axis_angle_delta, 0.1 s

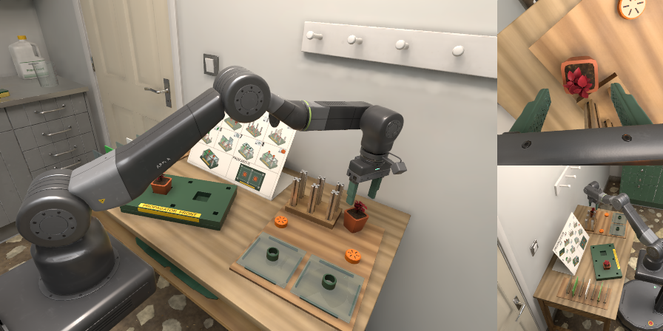R 656 -443 124, 0 0 -100, -88 48 0, 72. Base. Camera -89 -568 600, 71 50 -50, 60 -80 4

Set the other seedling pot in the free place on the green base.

position: -0.1 0.0 -2.1
base: 0.0 0.0 0.0
